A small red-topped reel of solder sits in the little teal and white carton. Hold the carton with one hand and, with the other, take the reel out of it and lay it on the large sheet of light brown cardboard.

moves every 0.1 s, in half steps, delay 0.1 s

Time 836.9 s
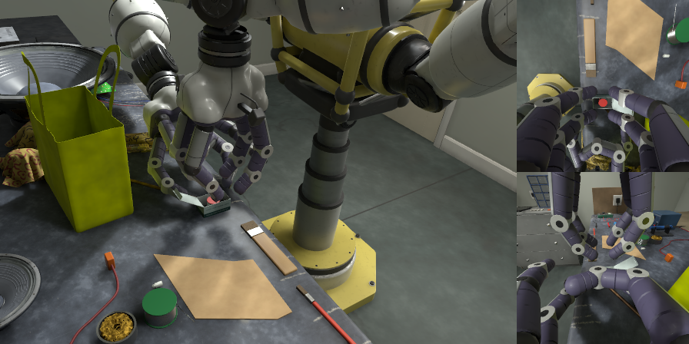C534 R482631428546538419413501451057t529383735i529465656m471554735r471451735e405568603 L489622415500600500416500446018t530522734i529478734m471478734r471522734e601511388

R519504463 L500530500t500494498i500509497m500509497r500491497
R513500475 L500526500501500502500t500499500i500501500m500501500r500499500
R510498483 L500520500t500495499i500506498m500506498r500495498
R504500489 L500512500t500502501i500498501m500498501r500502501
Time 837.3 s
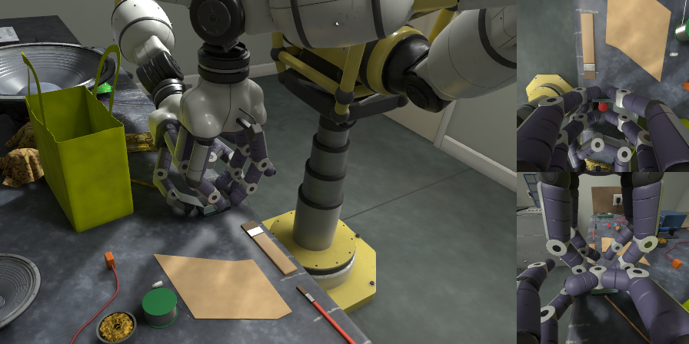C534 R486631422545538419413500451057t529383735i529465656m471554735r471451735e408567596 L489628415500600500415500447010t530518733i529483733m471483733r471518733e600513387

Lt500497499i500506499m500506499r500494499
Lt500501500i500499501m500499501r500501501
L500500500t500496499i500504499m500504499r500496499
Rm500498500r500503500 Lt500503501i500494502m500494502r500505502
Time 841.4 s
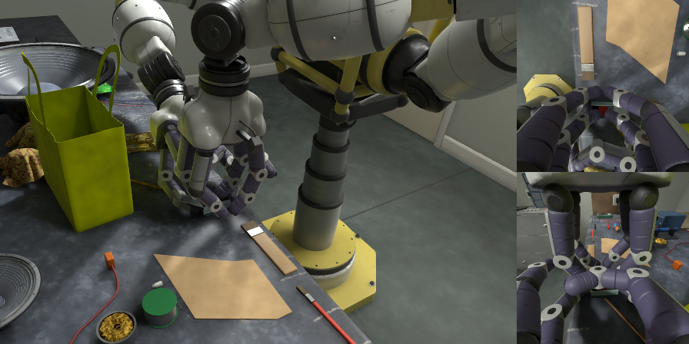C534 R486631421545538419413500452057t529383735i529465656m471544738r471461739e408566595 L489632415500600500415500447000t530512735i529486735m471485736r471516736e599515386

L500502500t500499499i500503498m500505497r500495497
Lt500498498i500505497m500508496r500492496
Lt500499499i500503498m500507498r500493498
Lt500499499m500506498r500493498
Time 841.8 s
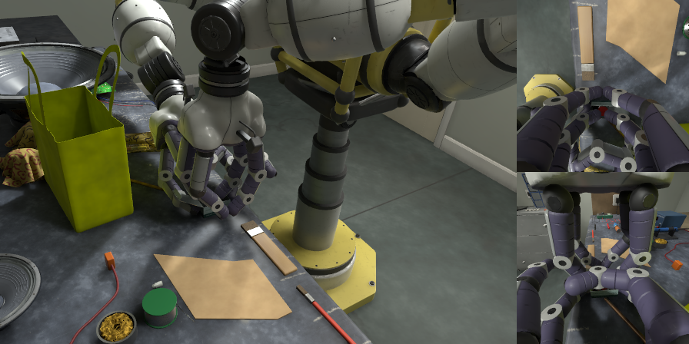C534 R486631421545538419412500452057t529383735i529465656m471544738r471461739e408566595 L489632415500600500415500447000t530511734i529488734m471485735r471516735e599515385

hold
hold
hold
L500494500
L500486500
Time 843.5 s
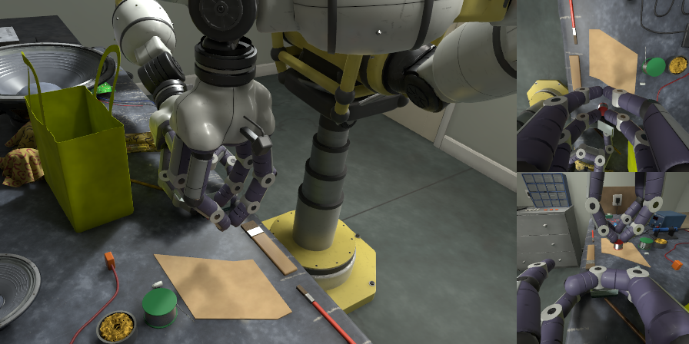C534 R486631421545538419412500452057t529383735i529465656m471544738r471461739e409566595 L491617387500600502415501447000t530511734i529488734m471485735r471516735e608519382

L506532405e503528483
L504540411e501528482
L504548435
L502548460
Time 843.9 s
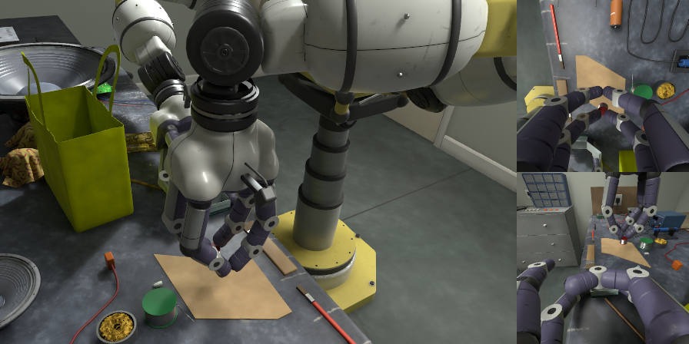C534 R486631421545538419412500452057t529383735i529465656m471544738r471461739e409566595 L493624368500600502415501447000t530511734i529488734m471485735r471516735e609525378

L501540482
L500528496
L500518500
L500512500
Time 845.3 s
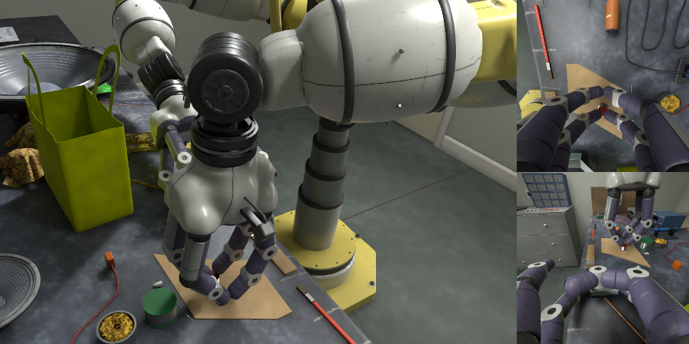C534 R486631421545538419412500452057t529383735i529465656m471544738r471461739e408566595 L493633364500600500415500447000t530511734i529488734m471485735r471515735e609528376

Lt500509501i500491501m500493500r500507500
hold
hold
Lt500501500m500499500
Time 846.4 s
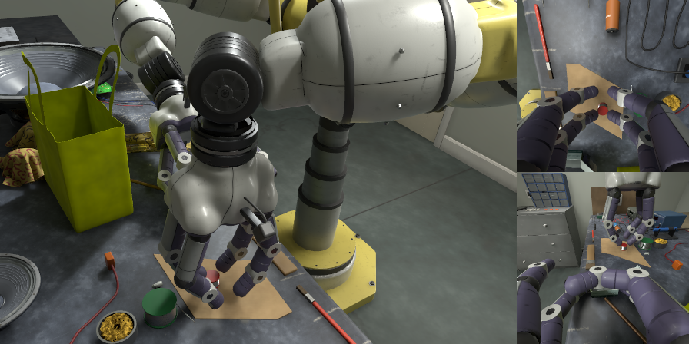C534 R486632421545538419412500452057t529383735i529465656m471549738r471457739e408566595 L493632364500600500415500447019t530522735i529478734m471478735r471522734e609528376

Rm500503499r500497499
Rm500503499r500497499
Rm500503499r500497499
Rm500503499r500497499
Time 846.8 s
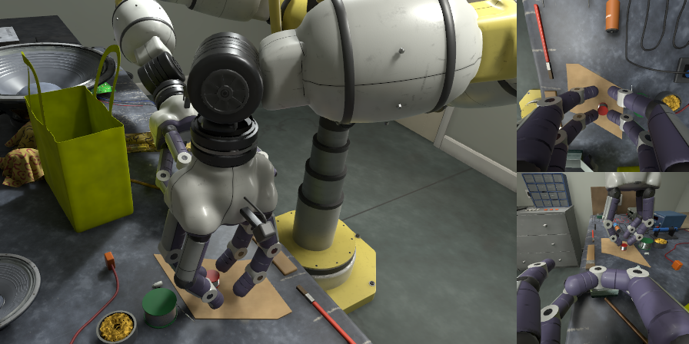C534 R486632421545538419412500452057t529383735i529465656m471553738r471453738e408566595 L493632364500600500415500447019t530522735i529478734m471478735r471522734e609528376

Rm500503499r500497499
Rm500503499r500497499
Rm500503499r500497499
Rm500503499r500497499
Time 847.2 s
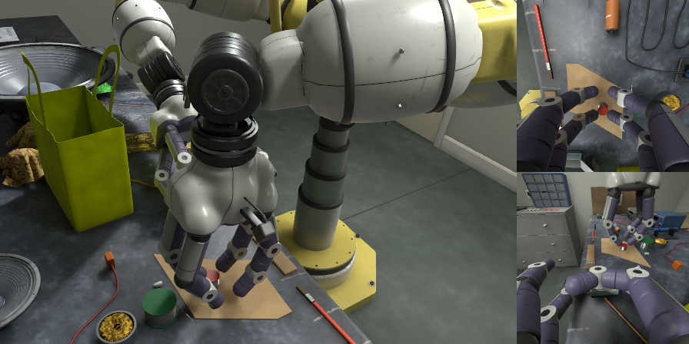C534 R486631421545538419412500452057t529383735i529465656m471556736r471450736e408566595 L493632364500600500415500447019t530522735i529478734m471478735r471522734e609528376

R499500503m500501499r500497499 L500498500t500506500i500494500m500494500r500506500
R493498514m500500499r500497499 L500486500t500513500i500486500m500486500r500514500
R484496529m500499499 L500468500t500512500
R473494552 L498444501
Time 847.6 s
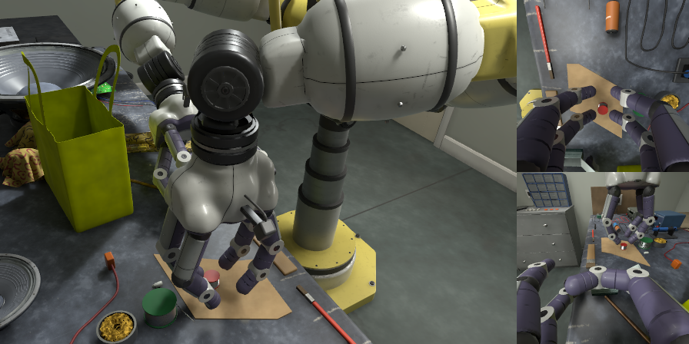C534 R485631423545538419412500452057t529383735i529465656m471557735r471447735e408566597 L493631364500600500415500447036t530531735i529470734m471470735r471530734e609528376

R463490569 L500426500i500497500r500503500e503480512
R459480575 L501410502e502476514
R464472571 L500404500e497470519
R471456557 L500408500e494468520
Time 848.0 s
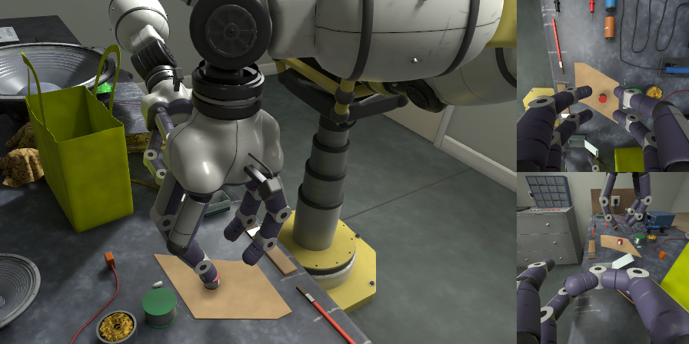C534 R477628437544537418412500452057t529383735i529465656m471557735r471446735e403566611 L493614365499600500415499447045t530535735i529464735m471464735r471536735e611524379

R478444540 L500422500e493472518
R489460520 L500456500e491484510
L499486498e493494503
hold
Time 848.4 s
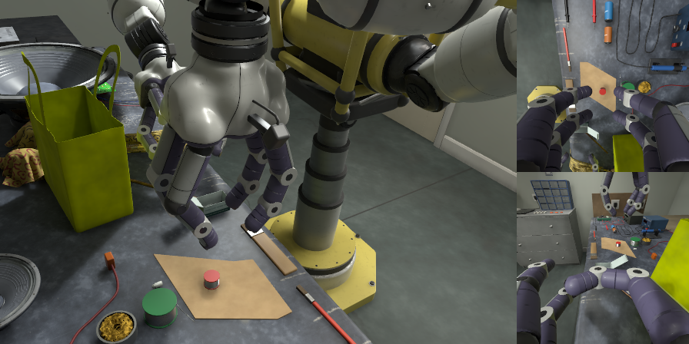C534 R473620445544538419412500452057t529383735i529465656m471557735r471446735e401562623 L493600365499600500415499447045t530535735i529464735m471464735r471536735e610519382

hold
hold
hold
hold
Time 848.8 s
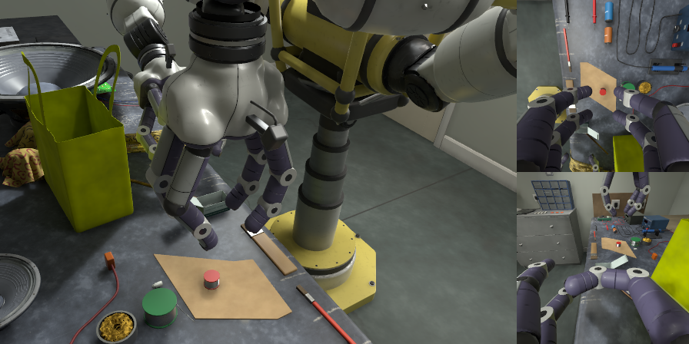C534 R473619445545538419412500452057t529383735i529465656m471557735r471446735e401563623 L493600365500600500415500447045t530535735i529464735m471464735r471536735e610519382

hold
hold
hold
hold
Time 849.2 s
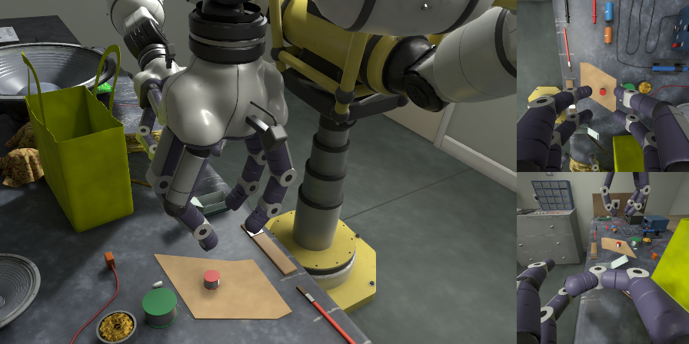C534 R473620445545538419412500452057t529383735i529465656m471557735r471446735e401563623 L493600364500600500415500447045t530535735i529464735m471464735r471536735e610519382

hold
hold
hold
hold
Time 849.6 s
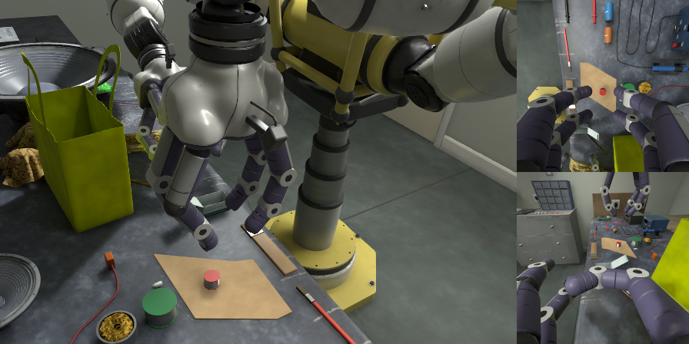C534 R473620445545538419413500452057t529383735i529465656m471557735r471446735e401563623 L493600364500600500415500447045t530535735i529464735m471464735r471536735e610519382

done
